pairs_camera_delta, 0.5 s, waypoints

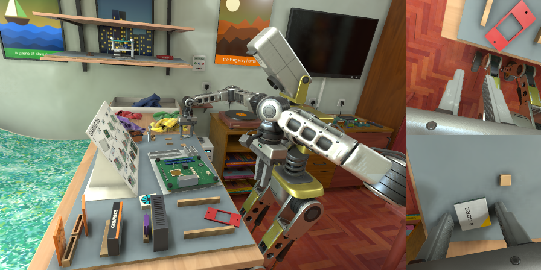R -103 -1 1443, -8 93 36, -91 8 -40, 56. L 170 128 677, -8 93 36, -28 -37 89, 26. Base. Camera 558, 8 -93 -36

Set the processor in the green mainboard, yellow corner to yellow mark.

R: position x=+1 y=-18 z=-14 rotation rx=+0.3 ry=-3.9 rz=-1.5 grip=-27 | L: position x=+0 y=+0 z=+0 grip=-1 | base forward=+0 left=+0 turn_left=+0.0
